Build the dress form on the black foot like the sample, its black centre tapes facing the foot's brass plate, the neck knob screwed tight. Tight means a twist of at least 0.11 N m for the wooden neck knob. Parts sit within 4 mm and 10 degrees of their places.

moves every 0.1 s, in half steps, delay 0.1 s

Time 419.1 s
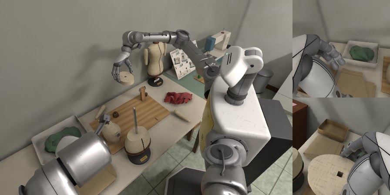C543 R462650456517595475425497434083t511502634i524601636m507601635r489597632e553618514 L447618319509591541597500478060t512487634i525411635m507411636r489456571e516603227

R535502469511464508500
R535500469509462509500
R535500469509462509500
R535502469510464508500
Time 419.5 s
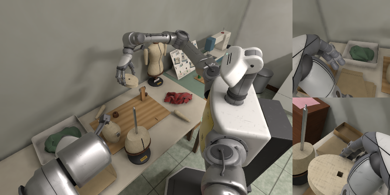C543 R468651450516598486444498417083t511502634i524601636m507601635r489597632e551619513 L447618319510591541597500478060t512487634i525411635m507411636r489456571e516603227

R533500468511464506500
R529496468509462505500e470498488
R523492467505462503500e465498485
R517490468504462500500
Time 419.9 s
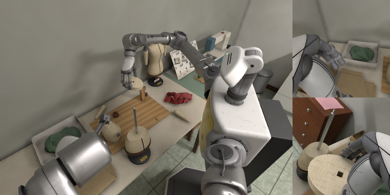C543 R474651444513599497467502406083t511502634i524601636m507601635r489597632e548619512 L447618319510591541597500477060t512487634i525411635m507411636r489456571e516603227

R513486468504462497500
R508484468504462497500
R502480467501462494500
R497478469500462491500
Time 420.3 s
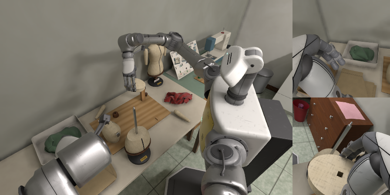C543 R477649438514599504494504400083t511502634i524601636m507601635r489597632e539619508 L447619319509591541597500478060t512487634i525411635m507411636r489456571e516603227

R492474468500462491500
R490474467500462488500
R488472468500464488500
R486472467500464488500
